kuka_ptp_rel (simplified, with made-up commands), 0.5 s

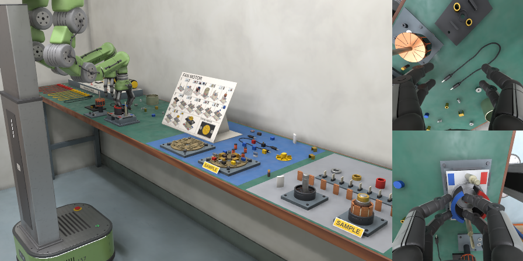R joints -25 -32 76 56 136 124 -17, 407 -46 84, 0 0 -100, -100 2 0, 18, tips 19 -18 145, 18 17 146, -18 16 146, -18 -18 146. L joints 3 -17 61 63 51 -136 -89, 479 222 108, 1 0 -100, 73 68 1, 89, tips 18 53 147, 18 -53 146, -18 -53 147, -18 53 147. Torso joints 753. Base. Camera -685 -2009 641, 60 74 -30, 77 -63 -2

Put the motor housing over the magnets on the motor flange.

R: PTP_REL {A1 0.10, A2 -1.22, A3 3.88, A4 -0.10, A5 -2.60, A6 4.18, A7 -2.70}
R: GRIP(24.8)
R: SET_thumb({thumb_x 0.0, thumb_y -3.3, thumb_z 0.9})
R: SET_index({index_x 0.0, index_y 2.9, index_z 0.9})
R: SET_middle({middle_x 0.0, middle_y 2.9, middle_z 0.0})
R: SET_ring({ring_x 0.0, ring_y -2.8, ring_z -0.1})
L: PTP_REL {A1 0.50, A2 2.55, A3 1.66, A4 -3.18, A5 1.48, A6 -2.07, A7 2.48}
L: GRIP(89.4)
